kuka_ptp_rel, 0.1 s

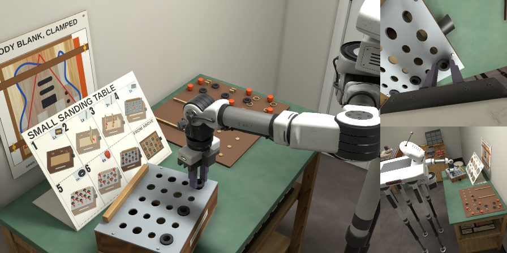R joints -110 103 95 112 80 80 9, 511 372 967, 1 1 -100, -17 -99 -1, 29. Torso joints 687. Base. Camera 19 1117 1758, 47 -68 -57, -82 -57 0

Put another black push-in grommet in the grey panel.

PTP_REL {A1 -0.04, A2 0.04, A3 -0.06, A4 0.05, A5 -0.04, A6 0.02, A7 -0.01}
GRIP(0.0)
